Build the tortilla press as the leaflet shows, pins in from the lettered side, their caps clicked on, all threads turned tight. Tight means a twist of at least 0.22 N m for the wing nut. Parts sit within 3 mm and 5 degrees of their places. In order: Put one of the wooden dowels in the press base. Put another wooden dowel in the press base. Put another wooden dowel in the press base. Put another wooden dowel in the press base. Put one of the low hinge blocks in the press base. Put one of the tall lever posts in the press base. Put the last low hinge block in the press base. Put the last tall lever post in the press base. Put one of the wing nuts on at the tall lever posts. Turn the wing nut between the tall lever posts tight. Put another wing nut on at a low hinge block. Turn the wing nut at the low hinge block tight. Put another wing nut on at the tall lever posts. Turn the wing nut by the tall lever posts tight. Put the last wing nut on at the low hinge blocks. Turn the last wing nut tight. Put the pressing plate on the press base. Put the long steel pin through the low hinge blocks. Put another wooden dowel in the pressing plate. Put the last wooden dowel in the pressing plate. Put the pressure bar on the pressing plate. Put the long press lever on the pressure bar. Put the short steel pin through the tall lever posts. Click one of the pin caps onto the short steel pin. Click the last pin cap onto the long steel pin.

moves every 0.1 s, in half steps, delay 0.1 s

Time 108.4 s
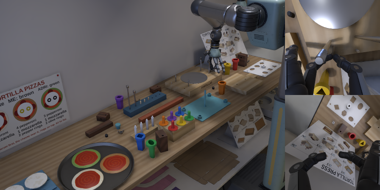C528 R667652804500600500485500401028t500476629i523601631m500522631r477603629e737563783 L609715743492599490454505589000t500509645i523402632m500493647r477402632e578599704

L499506497t500496499i500497498m500505498r500497498
L501508496t500495498i500503503m500507497r500503503
Li500505504r500506505
Lr500504504
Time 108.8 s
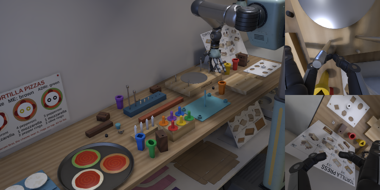C528 R667652804500600500485500401028t500476629i523601631m500522631r477603629e737563783 L609717743492599490454505589000t500508645i523401632m500494647r477401632e578600704

Lt500495498i500506504m500508497r500505504
L499494497t500496498i500506504m500507497r500505503
L499488497r500503502
L501480498m500505498r500502501
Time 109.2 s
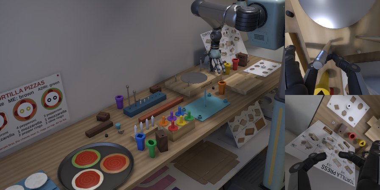C528 R667652804500600500485500401028t500476629i523601631m500522631r477603629e737563783 L609715743492599490454505589000t500507645i523408637m500495647r477407637e578599704

L503472499i500501501r500501501
L503468502t500495498i500501501m500508497r500503502
L506470502i500503502m500509496r500504503
L504478501t500494498i500504503m500510496r500505503
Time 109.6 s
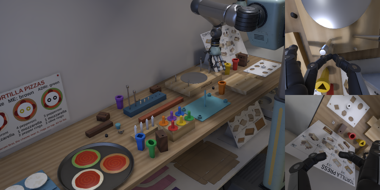C528 R667652804500600500485500401028t500476629i523601631m500522631r477603629e737563783 L610710744492599490454505589000t500508645i523409638m500494647r477408638e578595703

L503486499t500493497i500505503m500510495r500505503
L501492498t500494497i500506503m500509496r500504502
Lt500497499i500501501m500505498r500501500
Lt500497498i500497498r500497498
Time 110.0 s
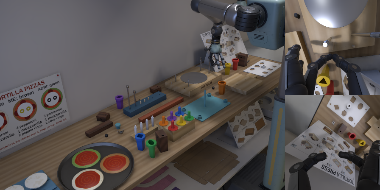C528 R667652804500600500485500401028t500476629i523601631m500522631r477603629e737563783 L610708744492599490454505589000t500507645i523415641m500494647r477414641e578594703

Li500495497r500495497
Lt500497498i500496497
Lm500505497
hold
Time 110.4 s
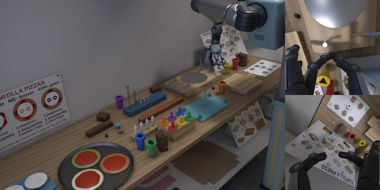C528 R667652804500600500485500401028t500476629i523601631m500522631r477603629e737563783 L610708744492599490454505589000t500508645i523410638m500494647r477410638e578594703

hold
hold
R488490485t500502500m500497500 L499472497
R475486469502496501500 L496444495500496500500t500498498
R459502450501490503500t500502499i500500499m500496498r500498502 L486422485501484498500
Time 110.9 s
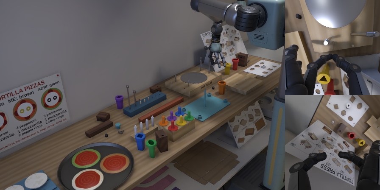C528 R665651801499600500486500401025t500477629i523601631m500520631r477603629e735562783 L610702744492599490453505588000t500508645i523409638m500494647r477409638e577591702

R444526436501484506500t500501500i500501499m500498500r500500499 L474412475504472498500m500504498
R437540429500480507500t500504500i500502498m500497500e458504512 L455418463504466498500
R437544429500480507500t500501499i500503498m500498499r500499500 L442432451502466497500e441458434
R439544432500482507500t500501500i500503497m500499500r500502498e449526521 L432442444502466497500e439464425
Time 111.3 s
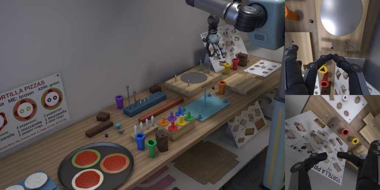C528 R652659787495600500500500400020t500480629i523600631m500517630r477599632e726562785 L601685737496600491434504575000t500509644i523409638m500494646r477409638e565580690

R441544434499482509500t500499500 L430450443503466499500e441472419
R443548435499480509500t500501499i500499500m500497499r500503497 L428458442503468499500e451466416
R442548432499480509500t500501500i500501499m500500501r500504496 L426460438503468499500e460460413
R441548431499480509500m500499500 L423460436503466499500e462468407
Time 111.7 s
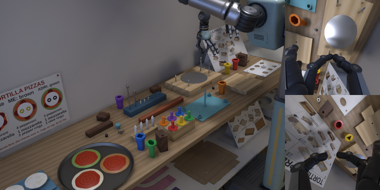C528 R639669773490599498514500401018t500480628i523601630m500516630r477598633e713567789 L585676725498600494418502556000t500509644i523409638m500494646r477409638e553572671

R439546432499480509500t500502501m500501501 L423462436503466499500e463484405
R439548432497480508500 L423466436503466499500t500498499e467492405
R441550434498480506500t500501500 L424468437503466499500e475496408
R443550438499480509500 L423468438504466501500e481498407
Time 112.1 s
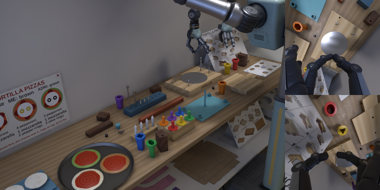C528 R626680758485599495528500404018t500481629i523603629m500517631r477598633e696572789 L568668712500600496406502533000t500509644i523409638m500494646r477409638e546570649

R445550439497482508500 L425468440503468502500
R449552444498486506500 L426466438502468501500
R454552450498488506500 L426468438502468501500e502490422
R470542465 L425470440503470502500e508486428
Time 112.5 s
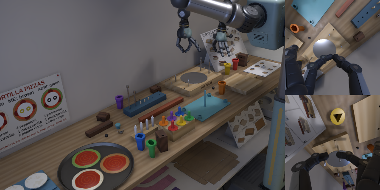C528 R613693745481598491540500408017t500481629i523603629m500517631r477598633e680581787 L549661697500600499400500506000t500509644i523409638m500494646r477409638e544569628

R487528484 L430468443503476502500m500503499e507498437
R499516494 L443472452502486501500
R503508499 L459476465
R502502501 L479486481
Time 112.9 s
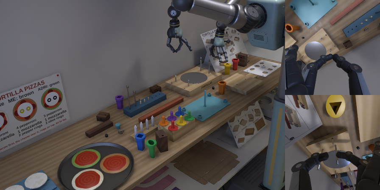C528 R611697743481598491540500408017t500481629i523603629m500517631r477598633e677584786 L538656688500600501400500497000t500509644i523409638m500494646r477409638e545570615

L496494495
hold
L504498501499500502500
hold
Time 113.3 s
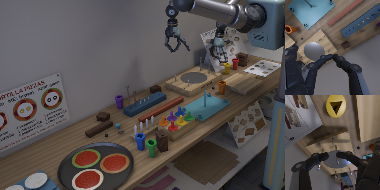C528 R611697744481598491540500408017t500481629i523603629m500517631r477598633e677585786 L537655687500600500400500497000t500509644i523409638m500494646r477409638e545570615

hold
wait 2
R504500501
R506500502 L505496503
R506500502 L507496504
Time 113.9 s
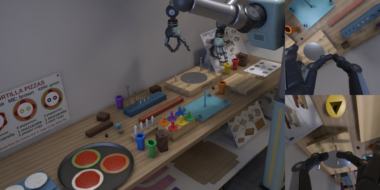C528 R611697744481598491540500408017t500481629i523603629m500517631r477598633e677585786 L537655687500600500400500497000t500509644i523409638m500494646r477409638e545570615

hold
hold
hold
R499506494
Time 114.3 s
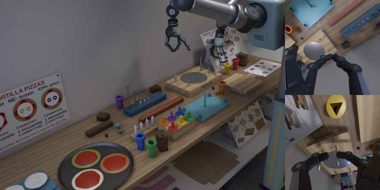C528 R612697744481598491540500408017t500481629i523603629m500517631r477598633e677585786 L537655688500600500400500497000t500509644i523409638m500494646r477409638e545570616

R494516491
R494520491
R494522494
R496524495
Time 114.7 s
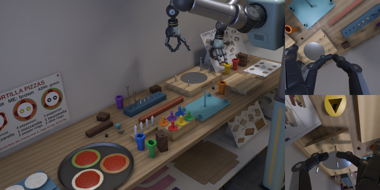C528 R610700742481598491540500408017t500481629i523603629m500517631r477598633e674588785 L537655688500600500400500497000t500509644i523409638m500494646r477409638e545570616

R497526498 L504498501
R497526498
R498526496
R497526498
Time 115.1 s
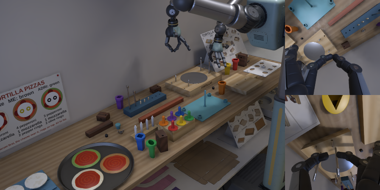C528 R609706742481598491540500408017t500481629i523603629m500517631r477598633e671593785 L537655688500600500400500497000t500509644i523409638m500494646r477409638e545570616

R497526498
R498524499e487514494
R499522497
R499514497
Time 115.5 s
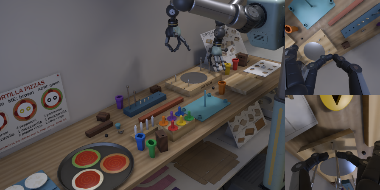C528 R607713741481598491540500408017t500481629i523603629m500517631r477598633e669596784 L537655688500600500400500497000t500509644i523409638m500494646r477409638e545570616

R501508498
hold
R503500499
hold
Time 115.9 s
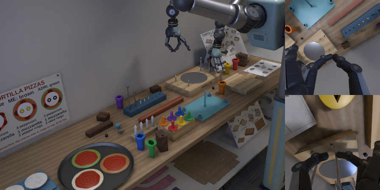C528 R607714741481598491540500408017t500481629i523603629m500517631r477598633e669597783 L537655688500600500400500497000t500509644i523409638m500494646r477409638e545570616

hold
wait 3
R503508502
R503516502
R504518501
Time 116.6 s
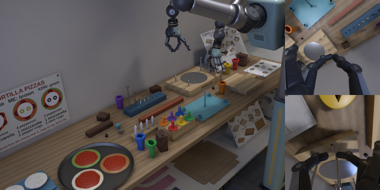C528 R607716741481598491540500408017t500481629i523603629m500517631r477598633e668598783 L537655688500600500400500497000t500509644i523409638m500494646r477409638e545570616

R504516501
R503514499
R503514499e503522502
R503514499e507526504
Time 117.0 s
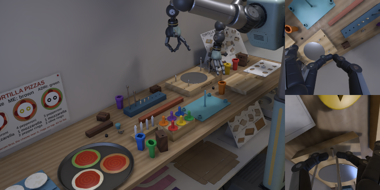C528 R607720741481598491540500408017t500481629i523603629m500517631r477598633e668602783 L537655688500600500400500497000t500509644i523409638m500494646r477409638e545570616

R503510499e508524506
R503508499 Le500496507
R503504499
R503502499
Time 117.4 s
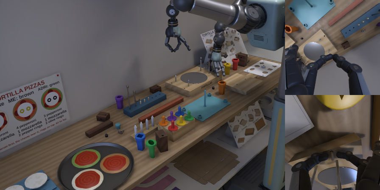C528 R607722741481598491540500408017t500481629i523603629m500517631r477598633e669605784 L537655688500600500400500497000t500509644i523409638m500494646r477409638e546569616

hold
hold
Lm500504498
Rm500501500
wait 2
R502502501
hold
R503502499m500501501 Lm500503499
hold
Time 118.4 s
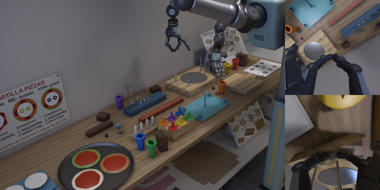C528 R607722741481598491540500408017t500482628i523603629m500517630r477598633e669605784 L537655688500600500400500497000t500509644i523409638m500494646r477409638e546569616

Rt500499501
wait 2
R501502498
R499502497m500501502
hold
Rt500499502
hold
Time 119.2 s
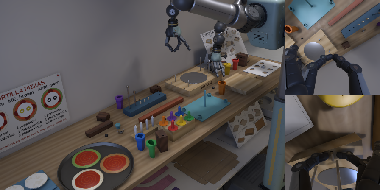C528 R607722741481598492540500408017t500482629i523603629m500517630r477598633e669605783 L537655688500600500400500497000t500509644i523409638m500494646r477409638e546569616

hold
Rt500503501m500497501
R503502499t500504500m500495500
Rt500504500
Rt500504500m500495500
Rm500495500
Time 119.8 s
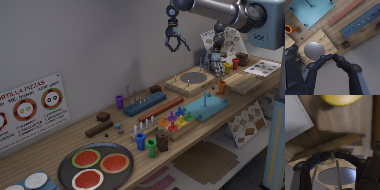C528 R607722741481598492540500408009t500485629i523603629m500512630r477598633e669605783 L537655688500600500400500497000t500509644i523409638m500494646r477409638e546569616

Rt500503500
Rt500503500m500496500
Rt500499500m500499500
Rt500500499i500497502m500497498r500503497
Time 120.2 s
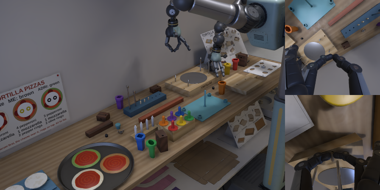C528 R607722741481598492540500408003t500488629i523603629m500508630r477598633e669605783 L537655688500600500400500497000t500509644i523409638m500494646r477409638e546569616

Rt500501498i500494505m500496497r500499500
Rt500502499i500494505m500495498r500497502
Ri500494505m500496499r500497502
R503496499i500494505r500499501
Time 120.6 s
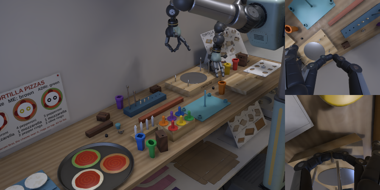C528 R607722741481598491540500408002t500487628i523597633m500507629r477592638e669606783 L537655688500600500400500497000t500509644i523409638m500494646r477409638e546569616

R503490499t500503500i500493505
R503484499i500493504r500501499
R503480499t500502500i500495503m500498499r500502499
R502478501r500503498
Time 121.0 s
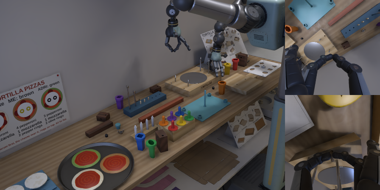C528 R607720741481598491540500408002t500488629i523589639m500507630r477591638e669604784 L537655688500600500400500497000t500509644i523409638m500494646r477409638e546569616

R503476499i500501500r500501499
R504478498r500501499
R501484498
R500490500i500501499r500499500
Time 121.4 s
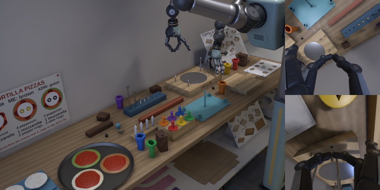C528 R607716741481598491540500408002t500488629i523589639m500507630r477593637e670601784 L537655688500600500400500497000t500509644i523409638m500494646r477409638e546569616

hold
Rr500498501
hold
hold
R506474499499494504500 L519494515499506502500t500499499i500499500m500502499r500499499
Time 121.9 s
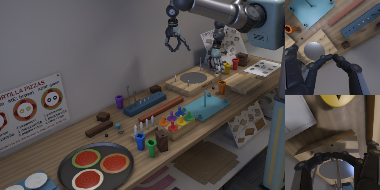C528 R607715741481598491540500408002t500488629i523590638m500507630r477591638e670601784 L537655688500600500400500497000t500509644i523409638m500494646r477409638e546569616

R506448499498486513500 L534490532496516502500t500505500i500495497m500495500r500494496
R506432502496474527500 L547486544494536506500t500512501i500491494m500487501r500491493
R506426502493464536500 L555486551492552509500t500514501i500490492m500485501r500491493e520448574
R506422502490458539500 L558486554492560512500t500510501r500493494e528442580
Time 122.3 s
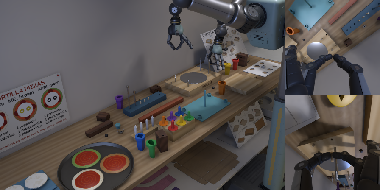C528 R607704741469594486552505415002t500488629i523590638m500507630r477591638e684595790 L544653695497600498401497517011t500515644i523402633m500487647r477403634e548562628

R506422502488456540500 L555484551492560512500t500505500m500495500e526456573
R500420500483456539500t500503498m500496498r500499501 L553488550495562511500e523468566
R494422498479456539500i500499501r500498502 L550490548497562512500e525472563
R487422501475456536500i500497502r500496502 L550488548498560513500m500501500e527474557
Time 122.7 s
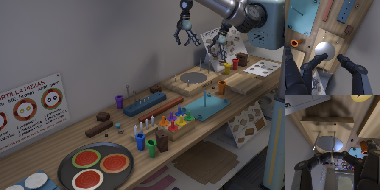C528 R607686741451579464574516434002t500488629i523590638m500507630r477591638e705593795 L555651707486599496420491559025t500522645i523397629m500479647r477398629e553554642

R482426502475456534500t500504498i500495503m500495498r500496503 L551488549499560512500t500499500e527476552
R470430501472456531500i500495503r500496502 L551488546501560513500
R457438500468456529500i500495502m500495497r500496502 L550488548504560512500m500501500
R439454497466456525500i500497502r500497501 L548490547504560512500t500499500
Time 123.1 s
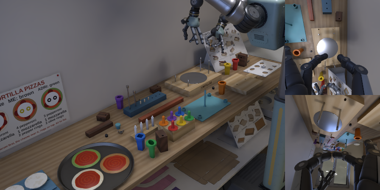C528 R601670742450556434586525457002t500488629i523586641m500508631r477586641e707596796 L566648718476597504456485588024t500521645i523397629m500480647r477398629e559549651

R427470497465458523500i500498501r500497501 L548492547504560512500
R422484498468464519500 L548492547507560512500
R426492498473470515500 L548494547508560510500
R450494500484482509500 L547498549509556508500
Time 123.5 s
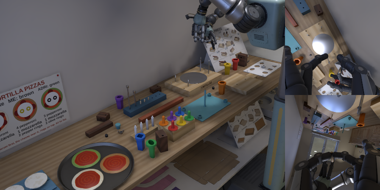C528 R586664742466531411592532476002t500488629i523583643m500508631r477583642e684608791 L576647729473594519501480598023t500521645i523397629m500481647r477398629e563547657

R472494503t500503498m500495497 L542504545509550508500
R491496506i500501499m500496498r500502500 L530512535507530504500
R502498504500502500500t500502499i500504498r500504498 L516518523
R503498502i500506497r500505497 L504514512
